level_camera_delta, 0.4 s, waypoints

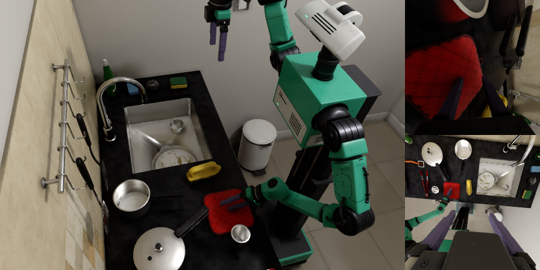R 62 538 832, 0 100 0, -25 0 97, 80. L 139 1131 615, -75 66 2, -66 -75 2, 45. Camera 2015, 2 75 66, 100 -3 0

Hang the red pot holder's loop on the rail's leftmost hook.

R499500500 L555500515500500500501
